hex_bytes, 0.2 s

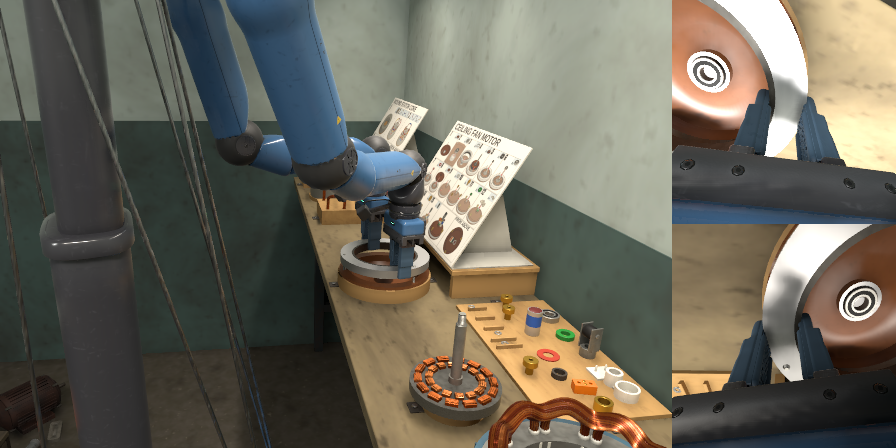R 149 453 1050, 0 100 0, -34 0 94, 28. L 94 452 1211, 0 100 0, -36 0 93, 28. Base. Camera 515, 1 32 95, 100 -2 0

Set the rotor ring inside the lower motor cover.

806801840800800800FFB80080183A800800800FF5800800800
